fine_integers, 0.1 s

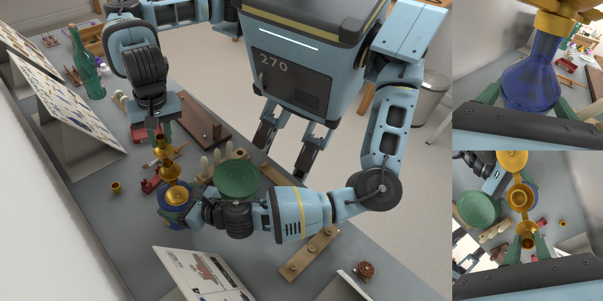R 522 -116 252, -1 1 -100, 87 -49 -1, 26. L 561 -60 90, 13 -93 -35, -99 -14 1, 89. Base. Camera 831 309 776, -54 -40 -74, -61 79 2
52162,-11646,25178,-27005,-15779,84,2592,56098,-5986,9050,15869,-13693,10956,8874,0,0,0

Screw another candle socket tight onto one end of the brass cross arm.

52270,-11349,24979,-27005,-15777,69,0,56080,-5988,9079,15884,-13682,10966,7865,-1,-11,0
